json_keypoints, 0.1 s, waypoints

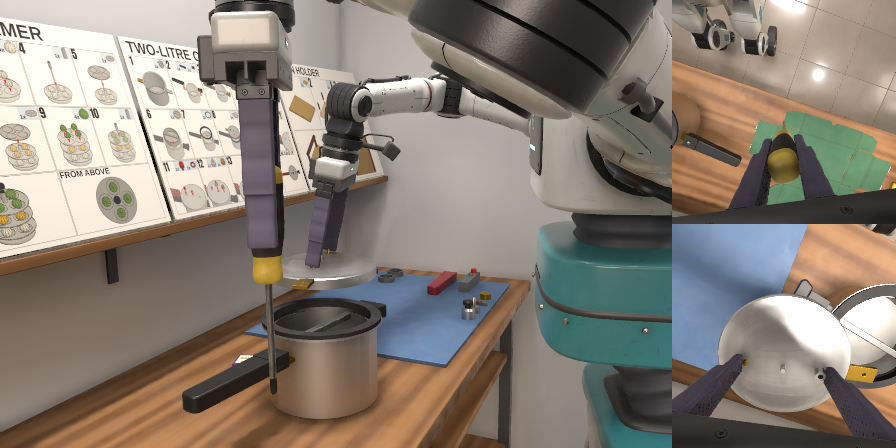R 484 -176 198, 21 0 -98, -4 100 -1, 111. L 382 330 328, 0 0 -100, -26 97 0, 29. Base. Camera 194 789 412, 26 -95 -16, -97 -26 -3
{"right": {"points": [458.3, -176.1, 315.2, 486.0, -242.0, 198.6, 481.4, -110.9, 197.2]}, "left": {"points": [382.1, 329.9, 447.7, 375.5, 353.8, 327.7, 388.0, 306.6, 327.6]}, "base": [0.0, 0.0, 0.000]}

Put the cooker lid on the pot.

{"right": {"points": [436.9, -98.6, 322.8, 470.4, -155.2, 205.5, 453.2, -35.2, 205.4]}, "left": {"points": [381.8, 330.1, 447.9, 379.0, 340.0, 327.9, 384.1, 320.5, 327.9]}, "base": [-0.3, -0.1, 0.000]}
